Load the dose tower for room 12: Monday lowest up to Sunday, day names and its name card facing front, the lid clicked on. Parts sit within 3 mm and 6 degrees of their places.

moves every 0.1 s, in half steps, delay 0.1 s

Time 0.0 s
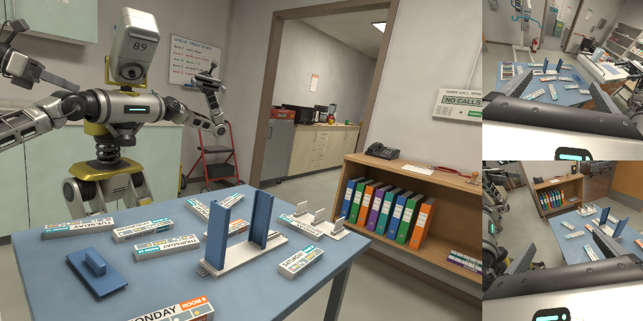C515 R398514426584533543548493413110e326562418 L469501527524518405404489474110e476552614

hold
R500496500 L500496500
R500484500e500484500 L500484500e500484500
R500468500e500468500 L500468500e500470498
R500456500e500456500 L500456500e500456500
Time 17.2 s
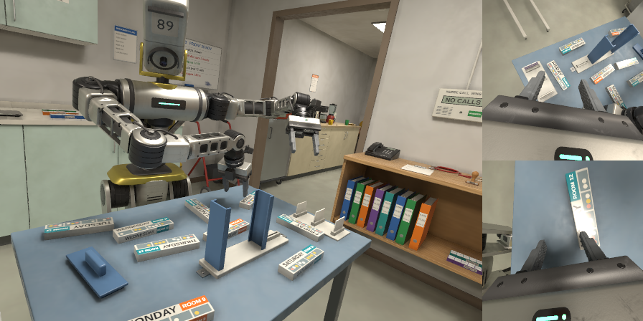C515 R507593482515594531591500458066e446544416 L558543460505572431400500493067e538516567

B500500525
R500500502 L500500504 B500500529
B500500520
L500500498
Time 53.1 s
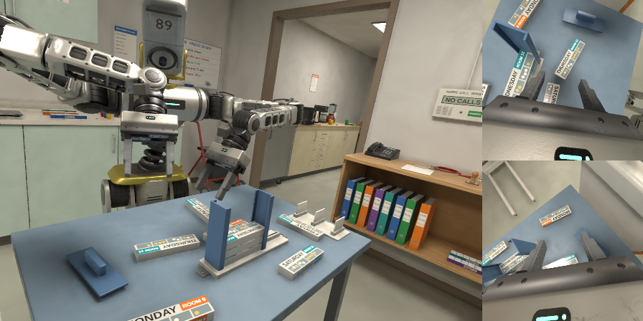C515 R456548374527578443410500457066e372496388 L482569404463584461428500569066e544516484

R424496487494442497500 L414546442504534496500
R424496487494442497500 L427558451502528496500
R429498489496444496500 L444568461502520496500
R439498490496452496500 L463572473502512498500
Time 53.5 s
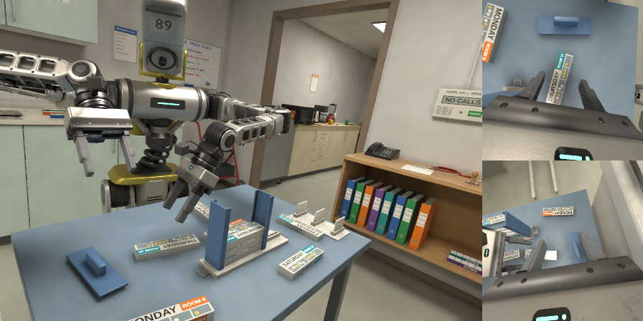C515 R440548371552574458437500423066e340510401 L465582393458587472444500583066e530524467

R453496492496462496500 L478566484500506500500
R470498497498474498500 L489546493
R482500498498486498500 L496526498
hold
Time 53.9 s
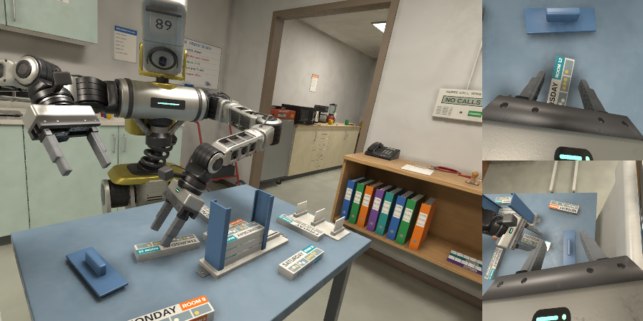C515 R433547370562572468454500411066e331517409 L462592391457587474447500585066e526530464

R498500500500498500500
L502500500
hold
L500502498
L496508496
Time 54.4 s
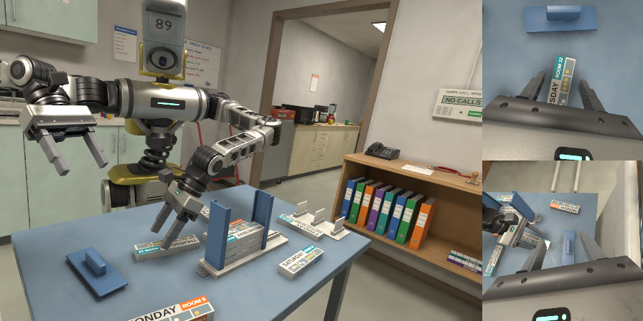C515 R432547370562572468455500411066e330518410 L462593391458587473446500584066e526530464

L489516495
L487526493500502500500
L485528491
L489522493
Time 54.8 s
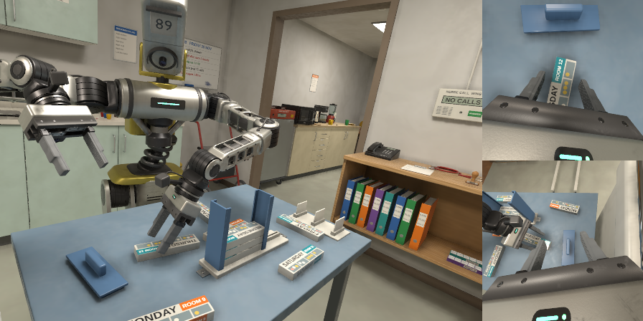C515 R432547370562572468454500411066e330518410 L460597390457587474447500585066e523533462

L494514497
L498506498
hold
hold
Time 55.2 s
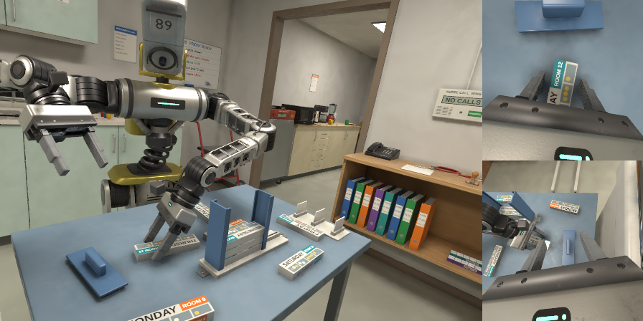C515 R432547370562572468454500411066e330518410 L459599389457586474447500585066e522535462

L500498500500500498468
hold
L500500500500500500500
hold
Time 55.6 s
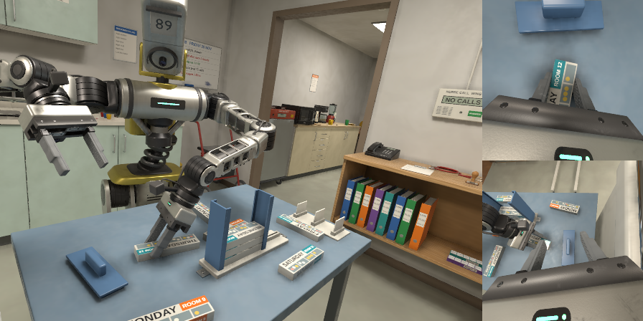C515 R432547370562572468454500411066e330518410 L459599389458587474447500585041e521534461

hold
L500500500500500500493
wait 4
L500486500
L500466500
L500434500e512456501
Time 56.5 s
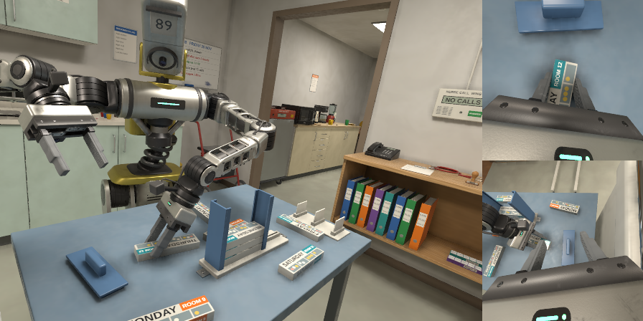C515 R432547370562572468454500411066e330518410 L459597389458587473447500585041e522532461

L502408500
L506390499
L512384501500498500500
L528392501500496500500
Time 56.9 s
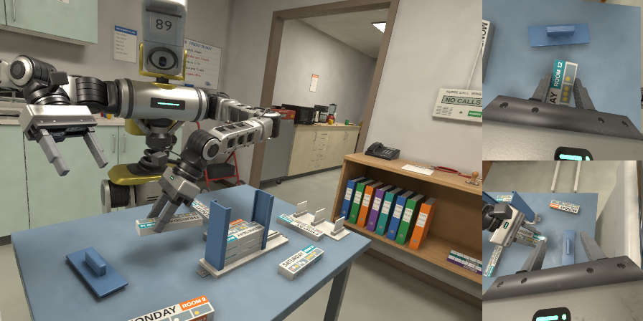C515 R432547370562572468454500411066e330518410 L460573389458587473446501584041e525520462

L544404500500494500500
L560422500500492502500
L574440499500490500500
L590458500500488500500
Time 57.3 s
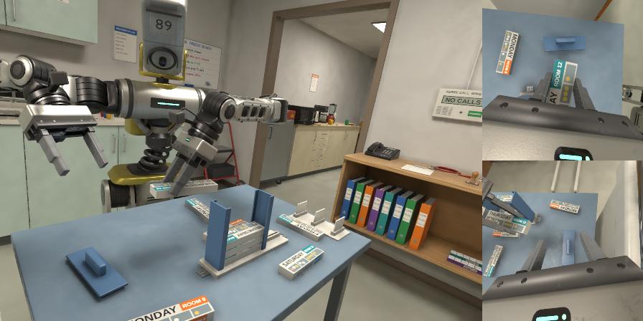C515 R432547370562572468454500411066e330518410 L473556389460587470441501581041e531512468

L604470500502488500500
L610478500500486500500
L608486500500486500500
L586510500500490500500
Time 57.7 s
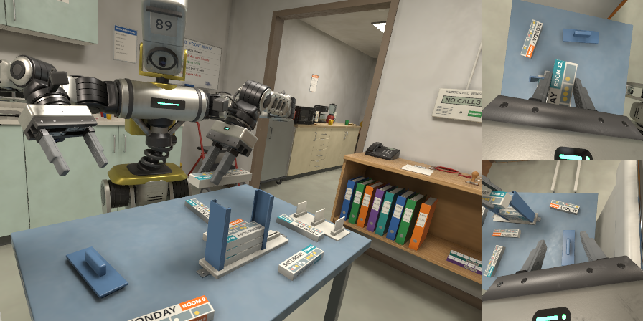C515 R432547370562572468454500411066e330518410 L493551389462586467434500576041e538511476

L556530499500492500500
L528534499
L510526499
L502516500
